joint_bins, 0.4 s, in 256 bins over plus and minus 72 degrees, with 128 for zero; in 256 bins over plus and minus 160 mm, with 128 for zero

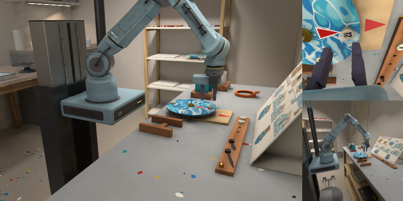R joints -22 40 -31 102 14 52 43, 579 5 81, 2 0 -100, 98 18 2, 33. Torso joints 524. Base. Camera 766 -926 364, -42 86 -30, 90 43 -1

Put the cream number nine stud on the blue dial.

148 136 150 106 107 136 69 97 128 128 128 128
